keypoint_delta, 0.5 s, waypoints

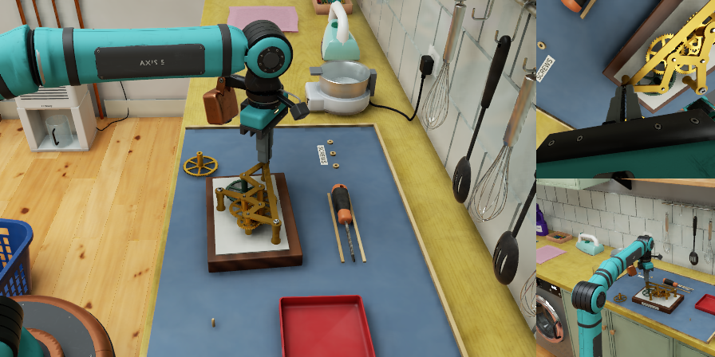R -3 586 849, 0 100 0, -47 0 -88, 5. Camera 694, 0 61 80, 100 -1 0

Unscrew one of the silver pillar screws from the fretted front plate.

R501502500487501515513501484
